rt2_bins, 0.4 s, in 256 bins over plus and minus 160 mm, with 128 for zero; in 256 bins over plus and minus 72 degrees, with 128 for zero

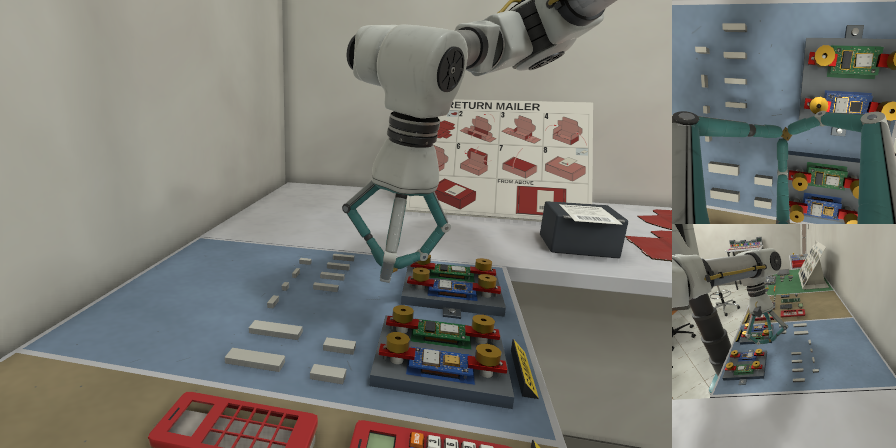R 365 -263 34, 12 -12 -99, -88 45 -16, 11, tips 0 -9 165, 12 5 167, -12 5 166. Base. Camera 308 315 298, 21 -93 -30, -97 -22 2

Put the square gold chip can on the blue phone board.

0 76 109 121 124 125 166 255 128 128 128 128 128 128 128 128 128 128 128 128
